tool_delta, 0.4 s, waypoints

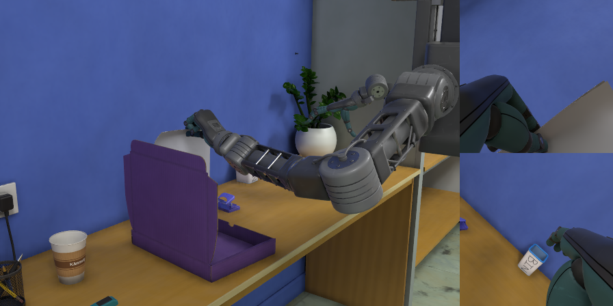R 360 381 1878, -23 97 10, -90 -25 37, 96, tips 15 -37 106, 21 130 107, 4 131 108, -12 130 104. L -111 284 1415, -67 34 66, 24 94 -25, 0, tips 15 -39 126, 16 -53 126, 6 -45 63, -10 -43 56. Base. Camera 1374, 0 24 97, 100 1 0

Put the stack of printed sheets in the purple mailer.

R500500500t500500500m500500500r500500500 L501537550t502478492i504521491m500501501r500501501
